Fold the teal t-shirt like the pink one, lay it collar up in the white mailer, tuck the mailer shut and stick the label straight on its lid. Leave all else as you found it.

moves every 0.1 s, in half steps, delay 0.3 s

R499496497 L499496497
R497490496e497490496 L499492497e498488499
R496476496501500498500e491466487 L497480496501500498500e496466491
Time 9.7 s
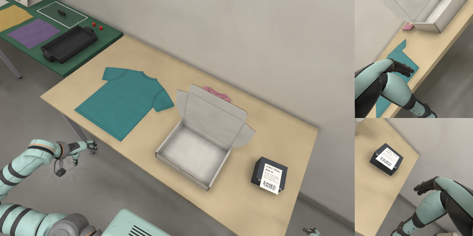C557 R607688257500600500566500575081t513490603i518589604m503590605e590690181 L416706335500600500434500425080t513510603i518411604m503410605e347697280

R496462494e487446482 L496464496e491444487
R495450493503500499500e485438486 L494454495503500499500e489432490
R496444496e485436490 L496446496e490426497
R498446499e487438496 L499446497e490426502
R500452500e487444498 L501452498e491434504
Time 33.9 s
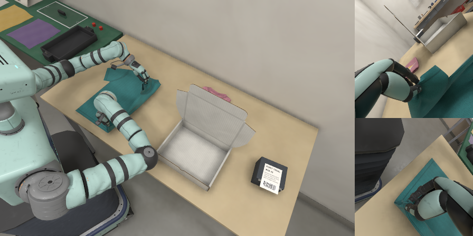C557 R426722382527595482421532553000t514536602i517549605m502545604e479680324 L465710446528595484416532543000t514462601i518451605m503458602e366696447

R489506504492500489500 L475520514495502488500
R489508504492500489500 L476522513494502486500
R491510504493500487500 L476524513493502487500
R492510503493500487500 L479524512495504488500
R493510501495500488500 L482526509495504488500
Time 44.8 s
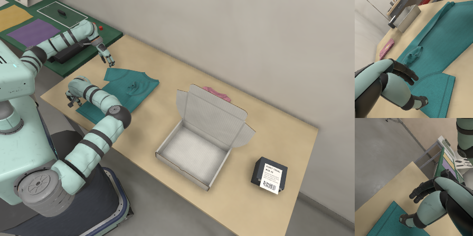C557 R383718411501600500417501555036t513515604i518564605m503564605e455659351 L409716483500600500417501555035t512484604i518436606m503436606e336681452

R569490452 L571488451e550520503
R573492447 L577492444
R576496446 L578494443
R574500445 L579498443
R571506448 L577504444
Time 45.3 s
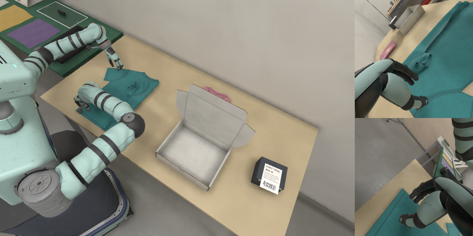C557 R398716401500600501417500556036t513515604i518564605m503564605e470657341 L425714472500600500417500555035t512484604i518436606m503436606e345683453

R567512451 L571510446
R557518457 L562516452
R549522464 L554522460
R538524472e517514461 L541528467
R529528478e512516472 L530530475
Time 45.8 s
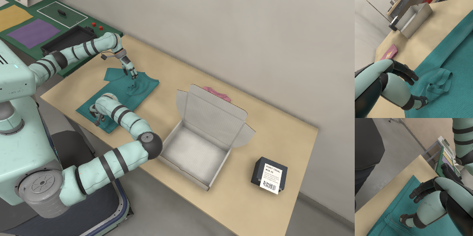C557 R418718387500600501417500556036t513515604i518564605m503564605e485659322 L447716457500600500417500555035t512484604i518436606m503436606e361687452

R517530484e507522481 L520534483
R510530489e504524488 L512534488
R503526495e498520495 L505528494
R499522497 L498524499
R494512499 L490512502
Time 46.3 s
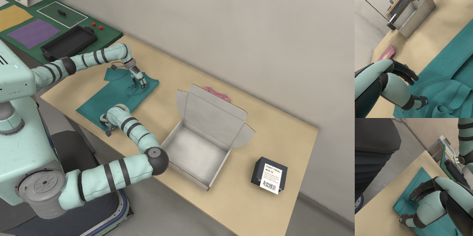C557 R428726380500600500417500555036t513515604i518564605m503564605e490664312 L458725450500600499417500555035t512484604i518436606m503436606e370693448

R490504502 L486504506
R488498505 L482498509
R487498507 L481498511
R486500506 L479498512
R483500507 L477498511
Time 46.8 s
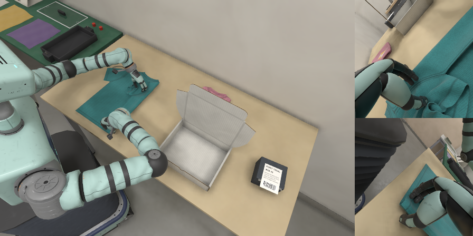C557 R427731380500600500417500555036t513515604i518564605m503564605e489667313 L457730450500600500417501555035t512484604i518436606m503436606e369696447

R480498508 L478498513
R479498510 L476498517
R479500512 L471498517
R479500512 L471498517
R476498513 L471498517
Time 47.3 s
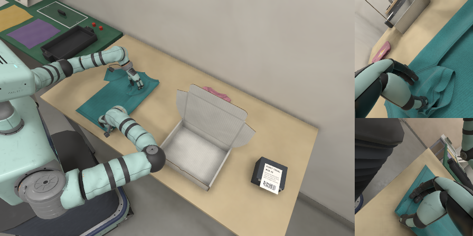C557 R424732383501600500417501555036t513515604i518564605m503564605e487668317 L452731454501600500417501555035t512484604i518436606m503436606e364695448

R476498513 L471500519
R473498513 L470498521
R473498513 L471498519
R473498513 L472498520
R472498515 L470498521
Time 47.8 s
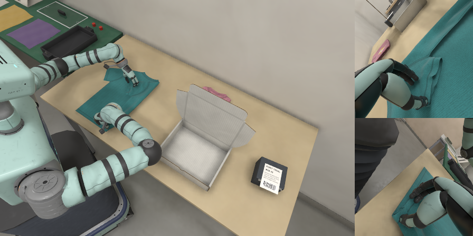C557 R417732387501600500417501555036t513515604i518564605m503564605e483669323 L443732460501600500417501555035t512484604i518436606m503436606e358694449

R472498515 L471498519
R475498514 L473498518
R476498513 L474498516
R476496513 L476496517e494502499
R472488515 L473490518502502501500
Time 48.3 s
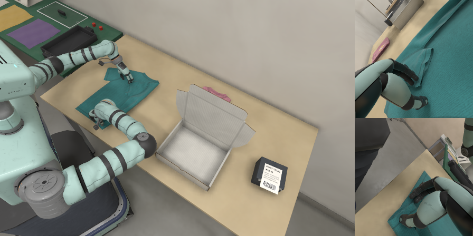C557 R410732392501600500417501555036t513515604i518564605m503564605e478669330 L435732466501600500417501555035t512484604i518436606m503436606e352693450

R467482517 L467484517502504501500
R462480522 L462478519500504500500
R458478526 L458476522500504500500
R457478528 L456478525
R456478530 L454480524499504502500
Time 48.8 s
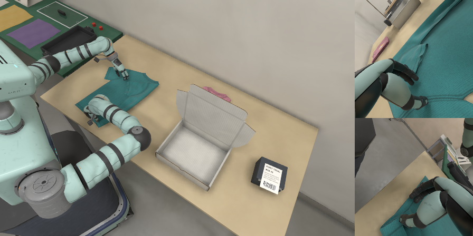C557 R402731397501600500417501555036t513515604i518564605m503564605e473669337 L428731472500600500417500556035t512484604i518436606m503436606e348692450

R456482530 L455482522499504502500
R457486528 L458484522500504500500
R462488523e462484528 L462488517500504500500
R466492519e465476525 L466492514500504500500
R472494515e468488520 L473496513502504501500
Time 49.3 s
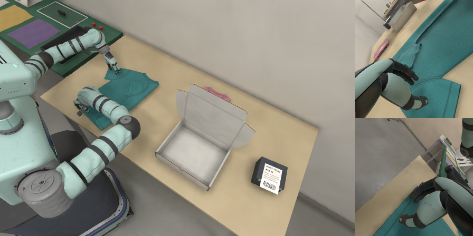C557 R390726406501600499417501555036t513515604i518564605m503564605e462666346 L416726479500600500419500559035t512484604i518436606m503436606e341687451

R481498511e477500511 L481496511502504501500
R491498504 L489496504
R496498498
hold
hold
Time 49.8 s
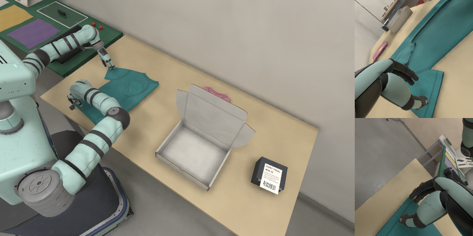C557 R382725412501600500417501555036t513515604i518564605m503564605e453663352 L407725484501600500422500562035t512484604i518436606m503436606e338684452

hold
R504496496 L505496494 B500501502
R511496492500502500500 L514496489500502500500 B499503504
R516498490500504500500 L524496487500504500500 B499504507
R520498487500504500500 L530498484500504500500 B499506511
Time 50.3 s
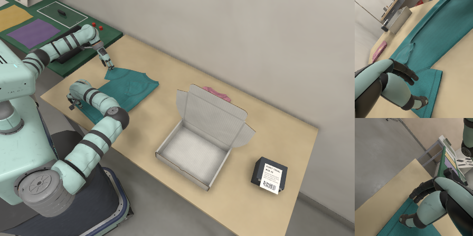C557 R381725412501600500417501555036t513515604i518564605m503564605e453663352 L407725484500600500422500563035t512484604i518436606m503436606e338684452

R528496485500506500500 L539498479500506500500 B498507514
R531496482500506500500 L547496477500506500500 B498509516
R535498479500506500500 L554494473501506498500 B498510517
R538498477500508500500 L559496471501508498500 B498511519
R541498476500508500500 L563496469500508500500 B497511521
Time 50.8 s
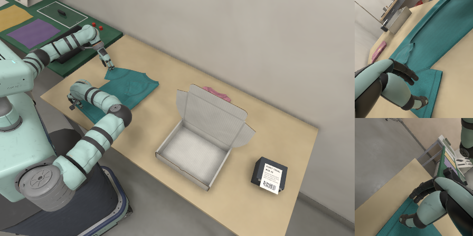C557 R382725412500600500417500556036t513515604i518564605m503564605e455662354 L407725484500600500422500563035t512484604i518436606m503436606e337685453

R543496477500508500500 L565496468500508500500 B497512522
R544496475500510500500 L566496466501510498500 B497512522
R544498475498510499500 L565496468501510498500 B497512521
R543498477498508499500 L563496469500508500500 B497512521
R540498478500508500500 L560494469500508500500 B498511520
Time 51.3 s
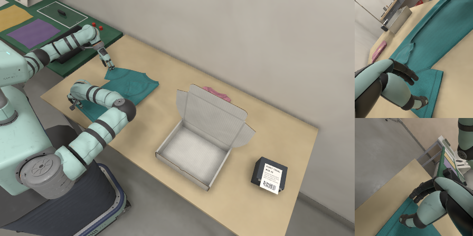C557 R382725412500600501417500556036t513515604i518564605m503564605e458659359 L408725484500600500422500563035t512484604i518436606m503436606e335688456

R537498480500508500500 L556496472501506498500 B498510519
R534496481500506500500 L551496474500506500500 B498509517
R529496483500504500500 L542496478500506500500 B498508514
R523498485498504499500 L534496481501504498500 B498507512
R517498488498504499500 L525494486501502498500 B499505509
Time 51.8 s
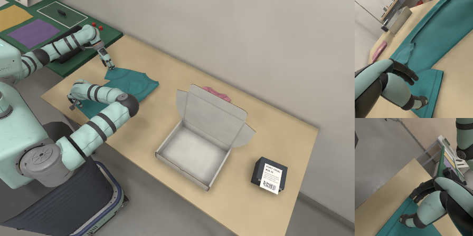C557 R382725413500600500417500556036t513515604i518564605m503564605e461658364 L408725484500600500422500563035t512484604i518436606m503436606e334689458

R511498492 L517496488500502500500 B500503506
R505498494
hold
hold
hold
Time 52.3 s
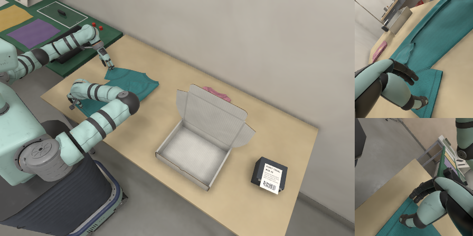C557 R382725413500600500417500556036t513515604i518564605m503564605e462657366 L407725484500600499422500563035t512484604i518436606m503436606e333689458

L499496497
hold
hold
hold
R499496497 L499494497
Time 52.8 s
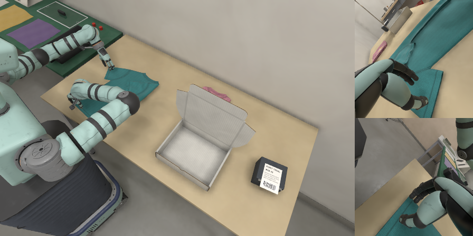C557 R382725413500600500417500555036t513515604i518564605m503564605e462657366 L407725484500600500422500563035t512484604i518436606m503436606e333689458

R499494497e504504502 L499492497e502506505
Re506508505 Le499514511
Re510510507 Le497520514
Re511510510 Le496522516
Re511514510 Le497526519
Re511516510 Le497526519
Re511514510 Le499524520
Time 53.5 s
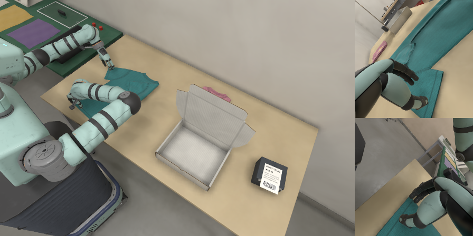C557 R382725413500600500417500556036t513515604i518564605m503564605e463658367 L407725484500600500422500563035t512484604i518436606m503436606e332691460

R500496496e509514509 L499496497e500522518
R500498496e507514508 Le502518514
Re506512505 L499498497
R499498497
L500496496
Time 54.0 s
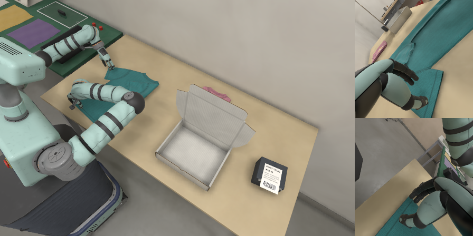C557 R382725413500600500417500556036t513515604i518564605m503564605e466662370 L408725484500600500422500562035t512484604i518436606m503436606e330698465

hold
hold
hold
hold
R495500506500504500500 L498500499500496500500
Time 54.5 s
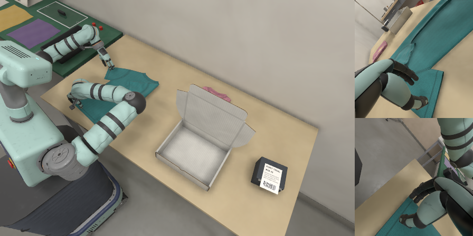C557 R382725412500600500417500555036t513515604i518564605m503564605e466663371 L407725484500600500422500563035t512484604i518436606m503436606e330700467

R488502516500506500500 L497504501500492500500
R484506523500506500500 L498508504500492500500
R483510525502508501500 L497510505500490500500
R483512525502510501500 L498512504502488501500
R484514523502510501500 L499514502502490501500
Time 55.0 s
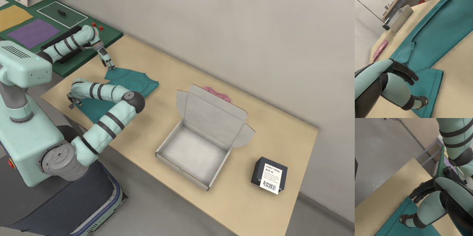C557 R381725415500600499418501557036t513515604i518564605m503564605e464663372 L407726485500600500420500560035t512484604i518436606m503436606e329700466

R488516519502508501500 L499516502500490500500
R491518513500506500500 L499516502500492500500
R493518510 L500514500501494498500
R493518505503502499500 L498514499
R496514503 L498512499
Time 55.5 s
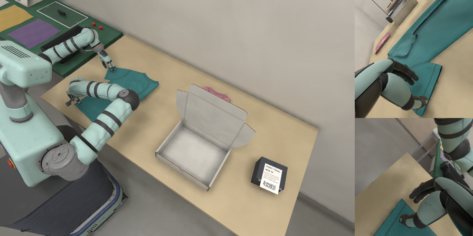C557 R376729422500600500423500564036t513515604i518564605m503564605e459667377 L407730487500600500415500552035t512484604i518436606m503436606e328703465

R498510499 L501510498
R499506497
L499502497
Lm500499500
L499502497501500503500
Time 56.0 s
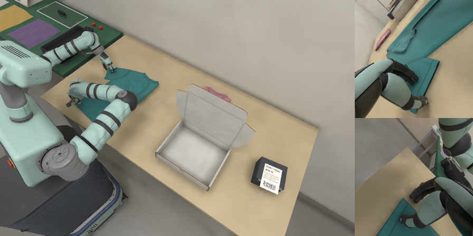C557 R375734424500600500424500565036t513515604i518564605m503564605e457671379 L407734487501600500413501550035t512484604i518436606m504437605e327705464

hold
Li500499500
Rt501501501
R502502496t501503501i500498500m500498500 Lt500499500i499500500
R504502496t501504500i500497500 L502502496t501493499i500504499m500501500
R504504496t501512498i500492499m500496499 L504502496t501485497i500510498m500504499
R504504496t500501500i500499500m500499500 L504502496t502475492i500516496m500508498
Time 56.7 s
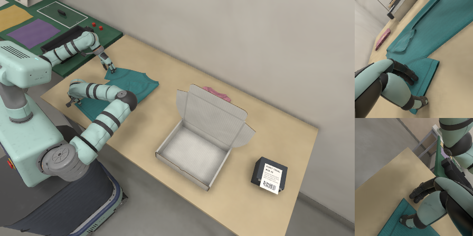C557 R375734424501600500424500565037t512514604i518564605m503564605e456671379 L407734487500600500413500550035t512484604i518437605m503437605e327705464

R504504496499500502500t501509498i500495499m500497499 L504502497t503471488i499520494m500510497
R503502495t500500501i500499501m500498501 L504500497t503478490i499516495m500510498
R504502493t500502500i500496500m500496500 L503498495t502487494i500511496m500507499
R504502493t500501501m500496500 L504496493t502487495i500512497m500505500
R505502494t501505499i500495498m500498499 L504498496t502486494i500514496m500504500
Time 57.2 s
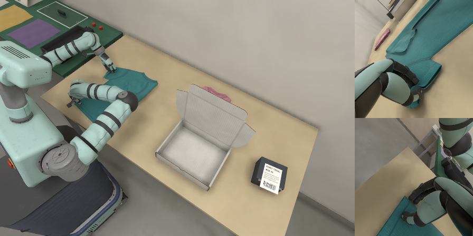C557 R376734424500600500424500565026t513521604i518559605m503561605e457671378 L408735487500600500413500550003t514463599i517450602m504445602e328706464

R505502494t502516495i499487496m500494498 L504498496m500504499
R505502494t503526489i499481493m500491497 L504500496t502484493i499515495m500505499
R505500494t503525488i499483493m500491496 L504500496t501484493
R504498493t503519490i499486494m500493497 L504500496t502482491i499516493m501505498
R503498495t503518491i499485494m500495499 L505500494t503480490i500518492m501506498
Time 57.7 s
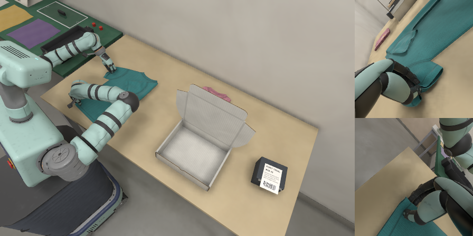C557 R377734423500600500424500565012t513529603i518551604m503555604e459671377 L409735486500600500413500550000t514463600i518451604m503451603e329705464

R504498496t503518491i500484493 Lt503481490
Rt504519490i502483493m501494499 L502502496t503482491i502517493
Rt504521489i501482492m501493498 Lm500504499
Lt501484492i496515494
Ri500481492m500493497 L499500497t502481491m500504499
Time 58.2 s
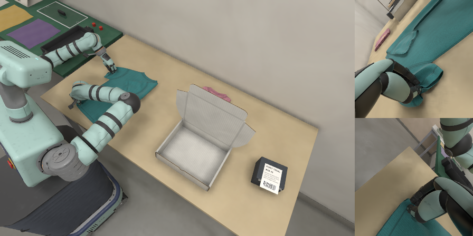C557 R378735422500600500424500565000t512537601i516548603m503548603e460671376 L410734485500600500413500550000t514463601i518451604m504454603e329705465

Rt504522488i500481491 Lt503479489i493514493m500506497
Ri499481491m500492497 Lt505479488i498518491m500507497
Rt503523488i499481491 Lt506478488
hold
Rt503524487i498480490 Li498518491
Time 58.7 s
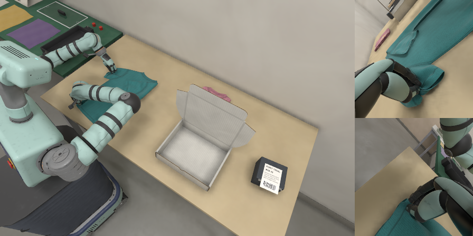C557 R378735422500600500424500565000t513536601i518547604m503547603e460671376 L410734485500600500413500550000t511461601i519454604m504454603e330706464

Ri499479490m501492496
Lm501509496
hold
Rt503525486 Lt506478487i498519490
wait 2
Ri498479489m501492496 L499500497
R502494496 L503488495
R503486495 L505474494
R503482495 L509466491
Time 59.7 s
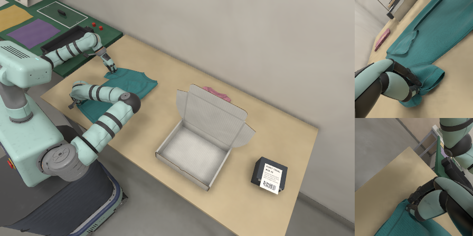C557 R378734422500600500424500565000t513536602i518546605m503546604e460671376 L410734485500600500413500550000t510460601i518455604m502454604e330706464

R503480495 L510464489
R504478493 L511462487
R504478493 L512462486
R505480494 L514464485
R506480492 L517464484
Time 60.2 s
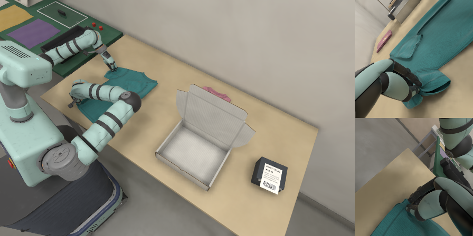C557 R379732421500600500424500565000t513536602i518546605m504546604e461668376 L412729484500600500413500550000t510460601i518454604m502454604e331702466

R507480490 L520464483
R508482488502500501500 L521466481502502501500
R510482489504500504500 L521468479503502504500
R511482487507500508500 L525470477505502507500
R513484487507500508500 L526472475507504508500
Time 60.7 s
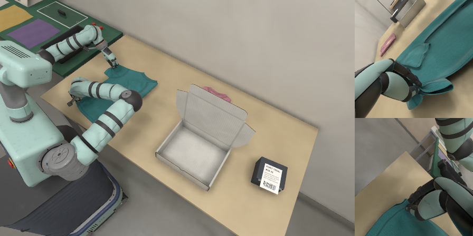C557 R380726420500600500424500565000t513536602i518546605m504546604e462664374 L417719480500600500413499550000t510460601i518454604m502454604e334698467

R512486486506500510500 L527474473507504508500
R512488486508500511500 L529476474506504510500
R513488487509500509500 L530478475506504510500
R514490485509500509500 L529482472507504508500
R515492483508500511500 L530486470509504509500
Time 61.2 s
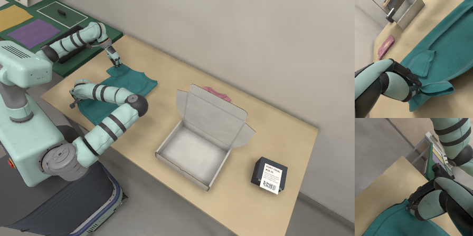C557 R383723417494600505425492565000t513536602i518546605m504546604e469665369 L423713475494600505415493552000t510460601i518455604m502453604e342691468

R514494485508500511500 L532488471508504511500
R514496485509500509500 L532492471506506510500
R515498483509500509500 L530496470509506509500
R512500484508500511500 L529498472509504509500
R513500487508500511500 L531502473508504511500
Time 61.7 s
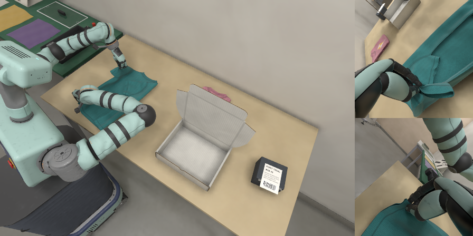C557 R387720414484598514426478564000t513536602i518546605m504546604e477671361 L432708468484598513419479554000t510460601i518455604m502453604e354685467

R514502485508500511500 L529506472508504511500
R512504484510500512500 L527508473509504509500e546502478
R512506486510500512500 L526512475509506509500
R510508489508500511500 L525514477508504511500
R508508488508500511500 L524516478508504511500
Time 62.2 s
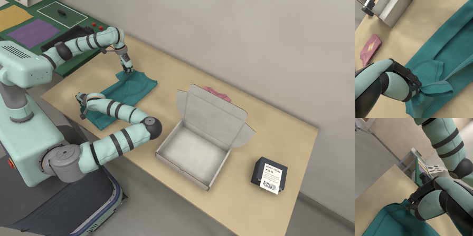C557 R391721411474594522429466562000t513536602i518546605m504546604e483680352 L440709461475594521424467556000t510460601i518455604m502453604e366681463

R508510488509500509500 L521520479507506508500
R509512491509500509500 L520520478507504508500
R506512492508500511500t504525486 L518522482509504509500
R506512492508500511500 L517524484509504509500
R505512494509500509500 L514524485507504508500
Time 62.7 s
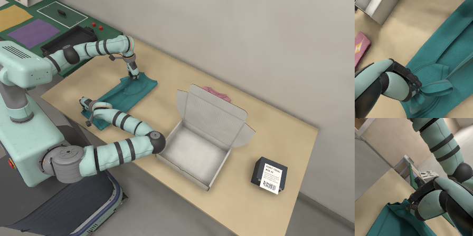C557 R394723408465589530433454558000t513536602i518546605m504546604e486690342 L447714455467590529431456557000t510460601i518455604m502453604e377682457

R504512493509500509500 L512524486507506508500
R503512495507500508500 L511524487507504508500
R503514495507500508500 L508524488507504508500
R500514496507500508500 L506524492507504508500
R499510497507500508500 L504522493505504507500
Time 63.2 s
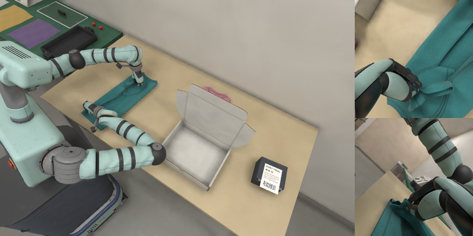C557 R396727406457582537438443554000t513536602i518546605m504546604e487699333 L452722451460584537437446556000t510460601i518455604m502453604e385683450

R499504497 L501512494
R498500499 L499502497502500501500
Lm502510495
hold
hold
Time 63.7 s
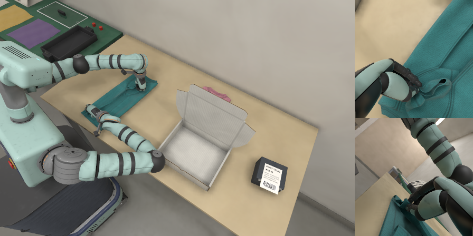C557 R397730406451577542442436550000t513537602i518546605m504546604e486704329 L454728450456579542443439555000t510460601i518455604m502453604e390684445

hold
R496498500 L494496499
R495498502 L493496501t506478487
hold
hold
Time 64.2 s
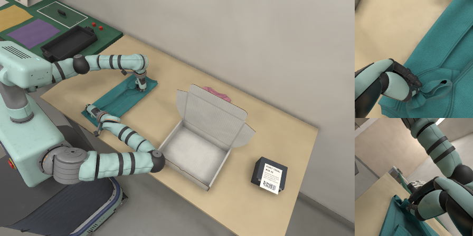C557 R397730406452577542442436550000t513537602i518546605m504546604e486704329 L454728450456579543443438554000t510460601i518455604m505453604e390684444

hold
Rt503523488i498480490m500492496 Lt506480489i498517492m499509496
Rt501512495i499489495m500496498 Lt504491496i499509496m499505498
R496496498t500496501i500501499m500504500 Lt503508502i499497500m499497500
R496496498499500497500t499491502i499505500m500506501 L496496498498500499500t503513503i500493500m500495500
R498496499495500493500t500488502i500506500m500507501 L496496498495500493500t503515503i499492501m501495500
R497496501488500488500t500488502i500508501m500507501 L498494499488500488500t502514502i499491501m501494501
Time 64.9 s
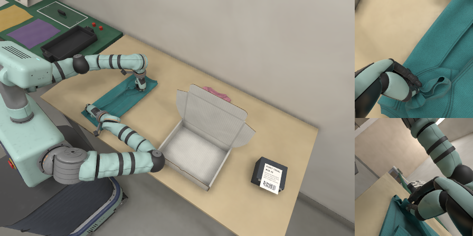C557 R396730406452577542442436550000t513536602i518547605m503546604e486704329 L454728450455579543443438554000t510460601i518455605m503453605e389685445

R495494502484500483500t500493500 L497494501486498484500t500508501i500495501
R496494500483500480500t500495500i500505500m500505500 L496494500483498480500t500505500i500495500m500495500
R496494500482500478500t500497500m500504500 L495496502481498479500t500503500m500496500
R496494500480500477500t500495500i500505500m500505500 L495496502481498479500t500504500i500495500m500494500
R496494500482500478500m500504500 L496494500483498480500
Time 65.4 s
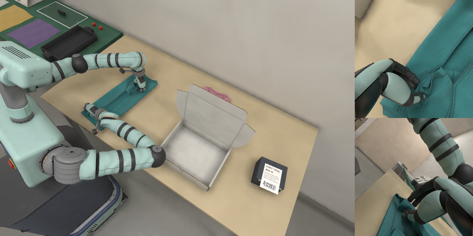C557 R396730406458584536437445555019t513523605i518555606m503555605e487699334 L454728450462585536438447558019t513477604i517445605m504446605e386686448

R495494502482500478500t500496500i500504500m500504500 L496494500482498482500t500505500i500496500m500496500
R496494500481500479500t500497500 L496496500482498482500t500503500
R496494500485498481500i500502500 L497498501486498484500
R499496497487498485500 L501498498487498487500i500499500
R506500492490500488500 L507498495490498488500
